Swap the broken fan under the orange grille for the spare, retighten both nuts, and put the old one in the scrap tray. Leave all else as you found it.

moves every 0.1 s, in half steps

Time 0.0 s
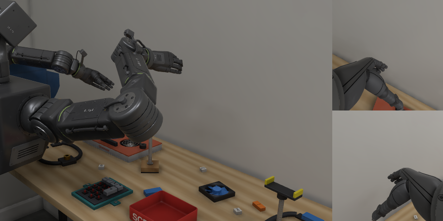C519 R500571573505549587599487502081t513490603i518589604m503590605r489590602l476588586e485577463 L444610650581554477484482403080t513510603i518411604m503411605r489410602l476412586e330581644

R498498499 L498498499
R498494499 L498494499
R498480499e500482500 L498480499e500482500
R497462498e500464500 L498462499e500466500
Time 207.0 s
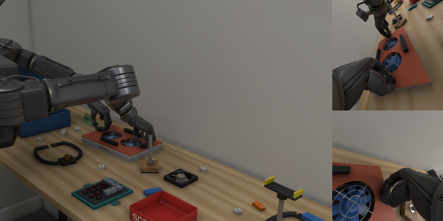C519 R483651597500600500600500502019t511523604i521553605m506555605r492534548l482534544e470576527 L437651635499600500404499528018t513476604i519444605m505445605r492466548l482466543e348578641

hold
R495498496499506502500
hold
hold
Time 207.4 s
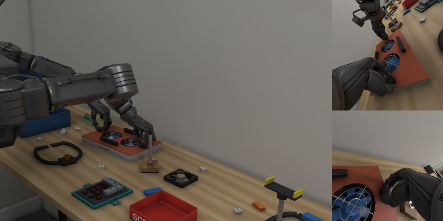C519 R483651597501600500600499494019t512523604i521553605m506555605r492534548l482534544e468576529 L437651635500600500407500536018t512476604i520445605m505445605r491465548l482465543e347581641

Lr500499499
R497498497t503508499i499495499m500496499r500501500e495498507 L500498496500498500500t500492498i500502499m500503499r500499500
R497498497499498502500t500499500i500499500m500499500r500500499e496494505 L502498494t500501500i500501500m500501500r500501500
R500498496499484502500i500501500m500501500r500499500e501484496 L502498494500482500500i500499500m500499500r500501500
R500498496499460502500t500498500i500501500m500502500r500499500 L502498494502458501500t500501500i500498500m500498500
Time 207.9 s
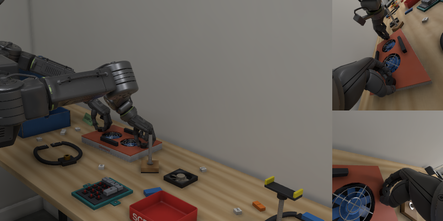C519 R483651597500600500600500499022t511521604i521555606m506556606r492534548l482534544e468574529 L438651635500600500405500531022t512479604i520444605m504444605r491465547l482465543e347581641

R500500496499434502500t500498500i500502500 L500498496502434501500t500501500i500497500m500497500
R500498496501414503500t500498500i500503500m500503500e543496437 L498498493500418500500t500502500i500496500m500497500e490500498
R498500495502404501500t501496500i500506500m500504500r500500502l500500501e548514428 L498498493500406500500t501502500i500499500
R499498497502392501500t501498500i499505500r500501504l500499504 L501498496501392498500i500499500m500498500r500500501l500500501e503538499
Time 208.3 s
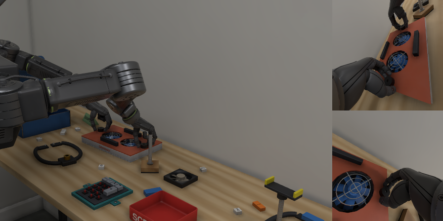C519 R483651597500600499589501546029t512518605i521559606m506560606r492534549l482534544e474572520 L437651635498600499401498484027t512480604i520441605m505440605r491465547l482465543e345579641

R499500497502382501500r500500504 L502496501501382498500l500501502
R501500498502378501500 L502496501501378496500t500501500r500500502e549532495
R500500496501378503500r500500502 L502496501503380499500l501501502e569512494
R501498496502388501500r500500502l500500501 L501498498503390499500r500500503l501501503e585498489
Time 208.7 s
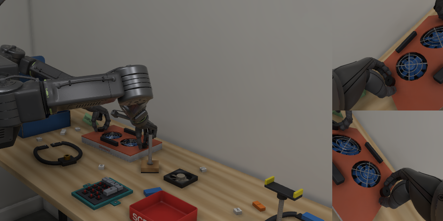C519 R483651597499600498537502593031t512518604i520561606m506561606r492534553l482533548e480572509 L438651635500600499435499424028t513481604i520441605m505440605r491465550l482466545e351584640

R501498498502398501500 L501498498502400501500t500501500i500499501m501499500r500500503e593474486
R501498503504406500500i500499499r500500502l501500501e512580473 L501500496501406503500r500500503l500501503e603448481
R501498503502400501500l501500501e504620482 L500500496501400503500r500500503e625410462
R501498496502388501500r500500502l500500501 L499498497501388503500r500500502l500501502e640392439
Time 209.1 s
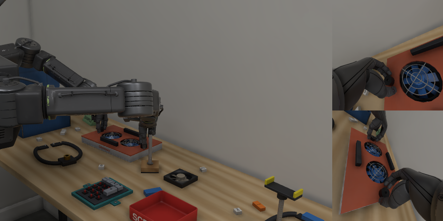C519 R483651598501600499488501599031t512518604i520560605m506561606r492534554l482533549e481581505 L438651634501600499478499402030t512482604i520440605m505439605r491466553l482467548e367577637

R501498492503404503500l500500501 L497496501503406503500r500500502l500500501e614410440
R497500497505440504500 L496496505503442503500i499499500
Ri500500501 L495496502502476501500
R494498500 L496496500500494500500i500499500
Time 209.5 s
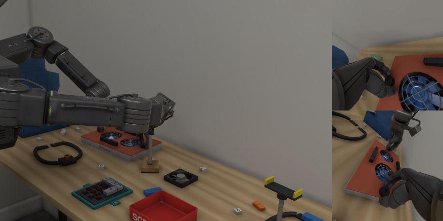C519 R483651597499600500448499586031t512518605i520561605m506561606r492534556l482533550e479591508 L438651635500600500520500402030t512482604i519440605m506439605r491466555l482467550e381566630

hold
Rt500501500i500498500m500498500 Lt500499500i500501500m500501500l501500501
Rt500505500i500494500m500494500 Lt500495500i500505500m500505500
R496498499499502497500i500494500 L496500499499502502500e506494496
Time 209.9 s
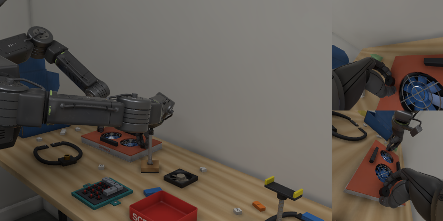C519 R483651597499600500448499586025t512520605i520557606m506558606r492534556l482533550e479591508 L438651635500600500520500402025t513480604i520442606m506441605r491466555l482467550e382566630

R494498500499504497500t500505500i500494500m500494500 L494500498500504500500t500496500i500505500m500505500e507486494
R496498499499506497500t501500500i500493500m500494500 L495498496500506500500t500496500i500506500m500499500e507482492
R497498497500506500500t501500500i500493500m500494500 L497498497500508500500i500501500e507490494
R497498497500508500500t501505499i500497499m500497499 L499498497500508500500t500499500e503496497
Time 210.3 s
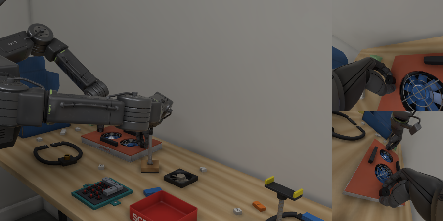C519 R483650597500600500451500587021t512519605i520552607m506554607r492534556l482533550e479590508 L438650635500600500517500401022t513476605i520443606m506441605r491466555l482467550e382563629

R497500497500514500500t501513497i499496498m499496497r500500498l500501499 L499500497500520500500t500496499i499506498m500505499l500500499e496492500
R500500496500522500500t502519495i498494497m499493496l501500498 L499498497500536500500t501490497i499509498m499508498r500500498l500500498
R499498497500534500500i498493497r500500497 L497498497500560500500t501486495i499511497m499509497e463500520
R499498497500544500500t503518495i499492497m500491497l501500498 L497498497500580500500t501487496r500500498l501500498e435514536
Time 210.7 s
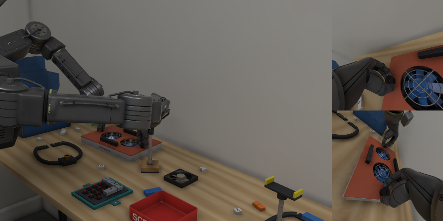C519 R483651597500600499464500593019t511522604i520553605m505554605r492534553l483533548e480589506 L438651635499600500493500400018t513475604i521445606m505443605r492466553l482467549e380561630

R498498499501552498500t504517495i499491497r500500498l500500498 L497498497498596499500m500507498r500500498l501500498e408534547
R498498499501554498500r500500498l500500498 L499498497498602499500r500500498e392554549
R496498499500554500500r500500498l500500498 L498498499499604497500t501486496r500500498l500500498e383564544
R496498499502554501500 L498498499501604498500r500500498l500500498e396560532
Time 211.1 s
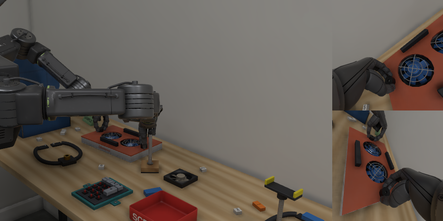C519 R483651597501600499490501600019t511522604i520552605m505554606r492534551l483533546e482582504 L438651634499600499445498417018t513476604i521446605m505444605r492466552l483467547e363568638

R496498499502542501500r499500498l500500498 L497496501501580496500r500500498e423544518
R496498499502526501500 L498496499501548498500r500500498l500500498
Ri498493498r500500498l500501499 L500498500501518498500t500486496i498508498r500500498
Lt499490497i498506498m500504498r500499498l500499498
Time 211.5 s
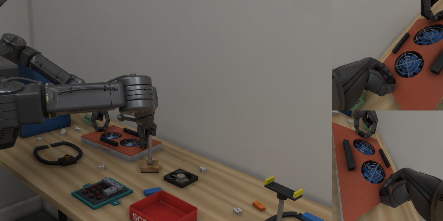C519 R483651597500600500510500600019t511522604i520552605m505553606r492533549l482533544e482577505 L438651635500600500419500442018t513476604i520446606m505444605r492466549l482467544e353574640

R499498497 Lt500489496i498507498
Rt505516496m500492497r500501499l500501499 Lt500486496i499508498m500505498
R499498497500498500500t502507499i500497499m500496499 Lt501483494i499509497m500507497r500499499l500499500
Rt500499500i501500500m500501500r500500501l500499500 L499498497500502500500
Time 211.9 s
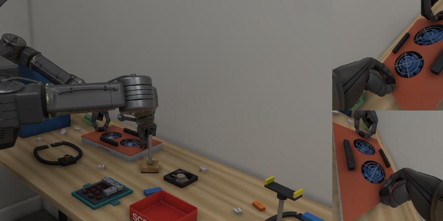C519 R483651597500600500509500600020t511521605i520552605m506554606r492534548l482534543e482577505 L438651635500600500419500441018t513476604i520446605m505444605r492465548l482466543e352574640

R499498497500496500500i500501500r500499501l500499501 L499498497500504500500t500483495i499510497l500499500
R499498497500496500500t500499500i500502500m500502500 L499496497500506500500
R499500497t500499500i499503500m500502500 L499496497500506500500
R499504497500500500500t500497500i500504500m500504500 L499496497500506500500
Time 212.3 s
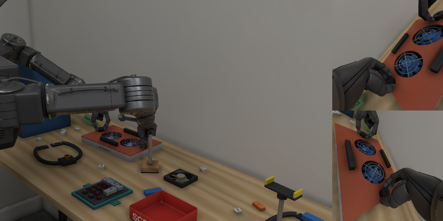C519 R483651597500600500507500600024t511519605i520554606m506556606r492533549l482533544e482578505 L438651635500600500417500444018t513476604i520446605m505444605r492464547l482465543e352574640

R499506497t501495500i500507500m500506500r500500503l500500502 L499498497500506500500
R499508497500500500500t502497500m500505500l500500503
Rm500505500 L499498497500512500500
R499508497500498500500t502499500m500504500r500500502 L499498497500522500500
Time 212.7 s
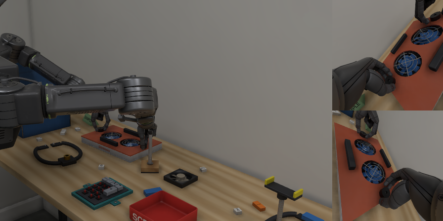C519 R483651597500600500507500600031t511517604i520560605m505560605r492533552l482533547e482578505 L437651635500600500415499448018t513475604i521445606m504444605r492464547l482465543e352574640

Rt503499500r500500503l501499503 L499498497500546500500
Ri500502500 L499498497500570500500e478502502
Rl500500501 L499498497500588500500e478512502
Rt503499500l500500501 L498498499501594498500t497484495i498510497m501508498e482520502
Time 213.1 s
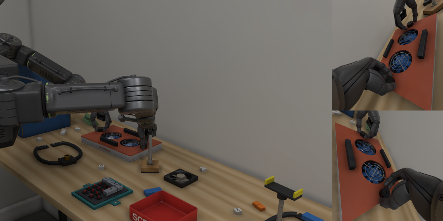C519 R483651597500600500506500600033t512516604i520560605m505562605r492533555l482533549e481578505 L437651634498600499401498485016t516474604i521446605m504444605r492464547l482465543e348574641

Rt502500500r500501501 L500498500501576496500
Rt502506500i500498500m500498500r500501500 L503496499501546496500t493485495i498510497
Rt502513498i499494499m500495499r500500498l500501498 L501498498501520498500
Rt502519496i499491498m500492498l501500498
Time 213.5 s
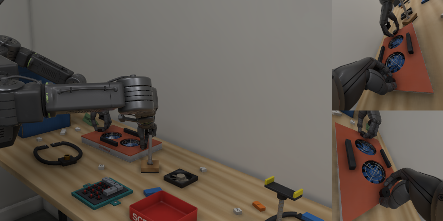C519 R483651597500600500507500600026t512520604i520557605m505559604r492534554l482533549e481578505 L437651635500600500401500512016t518475604i520446605m505445605r492464547l482465543e347576641

Ri499494499m500493498r500500497l501500498 L501498498t490484494
Rt500497501i501506501m500504501r500500502l500500502
R498506499i501505501m500504502 Lt492485494i499509497
R498502499t501503500i500500501m500499501r499500502l500500502 L501498498500494500500t495493498i500504499m501503499
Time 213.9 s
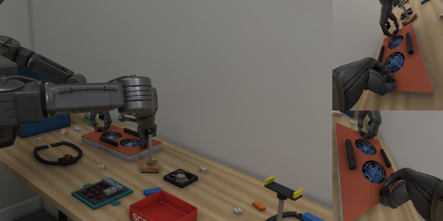C519 R483651597500600500507500600026t512520604i520558605m505559605r492534555l482533549e481578505 L438651635500600500401500512016t517475604i520447605m505445605r492464547l482465543e347576641

R499496497500502500500t501512497i499494499m500493498r499500498l500500498 L501498498500484500500t501500500i500499500m499500500
R500494496500504500500t502518495i499491498m500491497 L499498497500480500500t500501500m500499500
R501494496500506500500 L499498497500484500500t500501500i499498500m500498500
R501494496500506500500t502516496i500494499m499493498r500500498l501500498 L497500497t499501500i500497500m500497500
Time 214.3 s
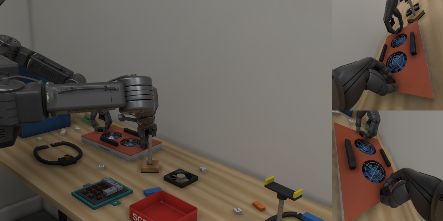C519 R483651597500600500509500600020t512523604i520554605m506556604r491533553l482533548e482578505 L438651635500600500400500502021t518477605i520445605m504443605r492464547l482465543e347575641

R501494496501506498500m499492498r500500498 L497502497500500500500t500502500i500496500m500496500
Ri499493498m499491497r500500498l501501498 L497506497t498505500i500495500m500495500r500501503l500500502e509496499
R499496497500506500500t502516495i498491497m500490496r500500498l500500498 L499508497500500500500t497504500m501498500l500500503
R499496497500512500500 Lt496504500i500497500r500502504l500501503
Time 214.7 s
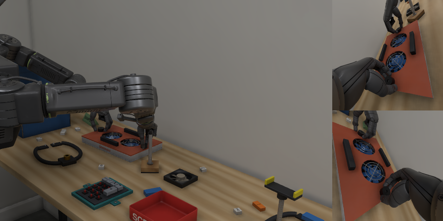C519 R483651597500600500512500599019t511524604i520554605m505556605r492533550l482533545e482577505 L438651635500600500400500502026t517480604i520441605m505439605r492465550l482465545e347575641

R501496498500522500500t503516495m500489496r500501498l500500498 Lt495504500r500501505l501502505
R501496498500538500500 Lt495504500i500497500l501502503
R499498497500558500500 Lt495504500
R501496496500574500500 Lt495503500r500500502l500500501
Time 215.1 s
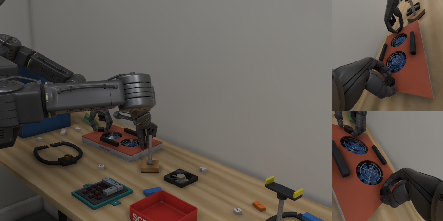C519 R483651597500600499535501594019t510524604i520554605m506556605r492534549l482533544e481576506 L438651635500600500400500501030t513482604i520439605m505439605r492466554l482467549e348574641

R501496496501582498500i499492498r500501499l500501499e490502526 Lt496503500i501498500l500500501
R501496496501586498500
R501496496501586498500t507517495r500501499
R501496498500568500500 Lt501500501i500499501m500499501
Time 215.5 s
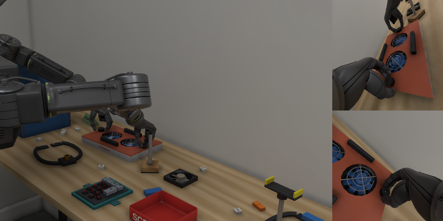C519 R483651597500600500575500566018t509524604i521553605m506556605r492535548l482534543e479577510 L438651635500600500400500501032t510484604i520439605m505440605r492466555l482467550e348575641

R501496498500540500500 Lt502499500
Lt502498500
Rt510517495r500501499l500501500
Lt501499500
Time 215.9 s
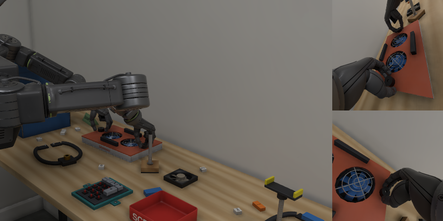C519 R483650597500600500582500557018t508524604i521553605m506555605r492536547l482535543e478578513 L438651635501600500400501501031t512483604i520439605m505440605r492466555l482467550e347575641

R501498498 L499498497500500500500i500499500
Rt511517495
hold
R499498497 Li500501500
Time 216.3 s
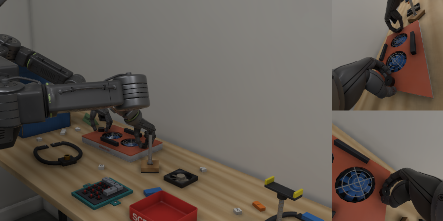C519 R483651597500600500582500557018t509523604i521553605m506555605r492536547l481535543e478578513 L438651635501600500400501502031t512482604i520438605m505439605r492466555l482467550e347575641

Rt512518494
R499498497
hold
hold
hold
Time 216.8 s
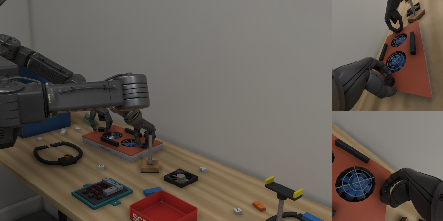C519 R483651597500600500582500558018t511523604i521553605m506555605r492536547l481535543e478578513 L438651635501600500400501502031t512482604i520439605m505439606r492466555l482467550e347575641

R499498497500504500500t507512497i498495498m499493497 L499502497t500503500i500497500m500496500
Rt502503500i500499500m500498500 L499506497501502503500
Rt500499500i500501500m500501500 L499506497501500503500t500503500m500496500
R499498497t500499500i500501500m500501500 L499506497m500496500
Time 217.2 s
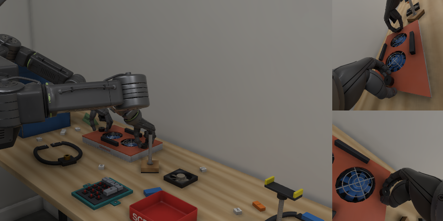C519 R483650597500600500582500557021t510522604i521554605m506557606r492536547l481535543e478578513 L438651635500600500400500502035t512485604i520437605m505437605r492466555l482467550e347575641

Rt500498500i500502500m500501500 Li500498500
R499494497500502500500t500498500i500502500m500502500 L499504497500502500500
R501474496t501494500i500508500m500506499r500500501l500500501 L499492497i500497500
R502446494t501494500i499509500m500507499r500497503l501498504 L499478497m500498501
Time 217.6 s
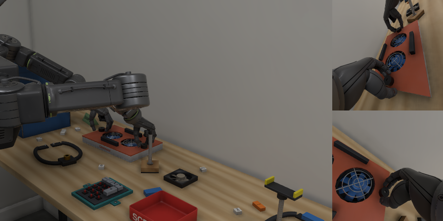C519 R483648597500600500583500556030t511518604i521559605m506561605r492536547l481535543e478578513 L438651635500600500400500502038t512485604i520436605m505434605r492466555l482467550e347575641

R507410488501500498500t502495500i499507500m499505499r500499504l500499503 L499456497503498499500m500499501
R511386476503498497500m499502500r500499503l501498504e510434461 L495440496503496497500i500500501m500501500
R520374463503496497500r500500505l500500503 L491430495506490489500i500501500m500502500
R528378448506494496500 L489428496507486486500m500502500
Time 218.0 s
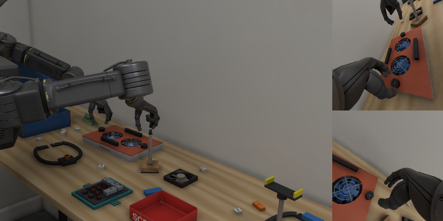C519 R486630593501600501582498557038t512515604i520564605m505565605r492534553l482533548e480568507 L437641635504600502400504499038t512485604i520435605m505435605r492466556l482467550e343572641

R544398429508490496500r500500504l500500501 L487430495509482482500
R555420410511488493500l500500501 L486434497510480480500e455488496
R568450393512486492500r500500501 L487436495510480480500e459494495
R571474384512486492500 L487434495512480479500
